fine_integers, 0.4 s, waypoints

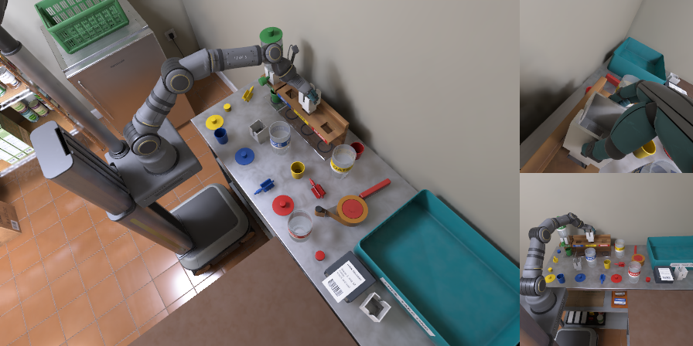R 647 -201 233, 37 0 -93, 0 -100 0, 53, tips 13 7 105, 18 72 105, 3 73 105. Base. Camera 145 -754 1082, 17 42 -89, 81 -58 -12
64671,-20057,23305,-30823,-47,-5990,5264,1265,744,10457,1776,7244,10537,345,7292,10541,0,0,0

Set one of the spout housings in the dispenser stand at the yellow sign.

64626,-19778,22305,-30822,-49,-5984,3812,1362,2797,10177,1747,5922,10436,348,6523,10430,13,-18,5
